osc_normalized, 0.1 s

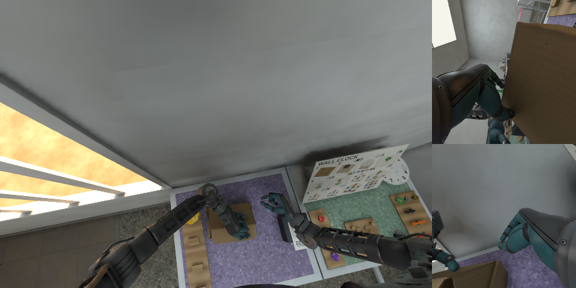R 232 -234 128, 36 82 -44, 93 -31 19, 0, tips 15 37 124, 16 56 125, 6 44 74, -10 40 66. L 150 -123 152, -24 -75 -62, 95 -5 -31, 39, tips 15 -10 125, 15 -84 126, 6 -43 73, -10 -40 65. Base. Head -11 69. Camera 215 -11 988, 36 -7 -93, -20 -98 0

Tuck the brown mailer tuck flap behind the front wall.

[0.076, 0.096, -0.067, -0.054, 0.076, 0.173, 1.00, 0.000, 0.000, 0.000, 0.000, 0.000, 0.000, 0.000, 0.000, 0.000, 0.000, 0.000, 0.000, 0.000, 0.000, 0.000, 0.000, 0.000, 0.000, 0.17, 0.000, 0.000, 0.000, 0.000, 0.000, 0.000, 0.000, 0.000, 0.000, 0.000, 0.000, 0.000, 0.000, 0.000, 0.000, 0.000, 0.000]
